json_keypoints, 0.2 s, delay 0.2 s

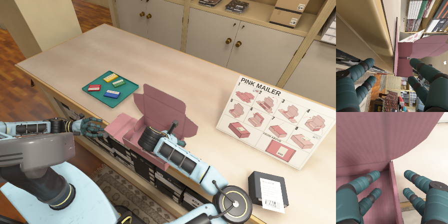R 462 -108 1006, 60 -12 -79, -14 -99 5, 40, tips 19 -28 131, 19 28 131, -19 28 131, -19 -28 131. L 362 302 903, 60 -79 -12, 7 -10 99, 60, tips 19 38 131, 19 -38 131, -19 -38 131, -19 38 131. Base. Camera 78 -310 1701, 55 36 -75, 56 -83 2
{"right": {"points": [389.5, -93.5, 1101.1, 466.0, -78.0, 1005.0, 457.7, -137.8, 1007.8], "thumb": [18.5, -28.2, 130.9], "index": [18.6, 28.4, 131.0], "middle": [-18.6, 28.3, 130.9], "ring": [-18.6, -28.1, 131.2]}, "left": {"points": [290.4, 397.0, 917.7, 364.8, 297.8, 942.7, 359.5, 306.0, 863.4], "thumb": [18.9, 38.1, 131.1], "index": [18.6, -38.0, 130.9], "middle": [-18.6, -37.7, 131.1], "ring": [-18.6, 37.8, 131.1]}, "base": [0.0, 0.0, 0.000]}

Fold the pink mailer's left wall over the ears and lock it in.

{"right": {"points": [408.9, -66.6, 1122.9, 473.0, -62.1, 1017.2, 436.6, -109.6, 1010.3], "thumb": [18.5, -28.0, 130.9], "index": [18.6, 27.8, 130.7], "middle": [-18.6, 27.7, 130.5], "ring": [-18.6, -28.0, 131.2]}, "left": {"points": [290.8, 397.6, 917.3, 365.2, 298.4, 942.6, 359.8, 306.6, 862.7], "thumb": [18.9, 37.9, 131.1], "index": [18.6, -38.2, 130.6], "middle": [-18.6, -38.0, 131.1], "ring": [-18.6, 38.1, 131.1]}, "base": [0.0, -0.2, 0.000]}
